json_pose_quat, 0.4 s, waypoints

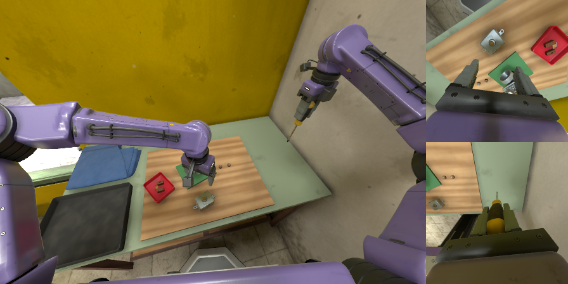R 528 -360 328, 0 0 -100, 31 -95 0, 30. L 387 24 173, 0 0 -100, 44 90 0, 77. Base. Camera 129 -6 641, 67 -4 -74, -7 -100 0
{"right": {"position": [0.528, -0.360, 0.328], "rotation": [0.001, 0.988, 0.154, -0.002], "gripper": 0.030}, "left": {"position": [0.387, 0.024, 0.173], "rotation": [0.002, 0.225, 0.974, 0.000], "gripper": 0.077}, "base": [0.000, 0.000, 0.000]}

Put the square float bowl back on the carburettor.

{"right": {"gripper": 0.000}, "left": {"position": [0.360, 0.017, 0.118], "rotation": [0.001, 0.458, 0.889, 0.000]}}
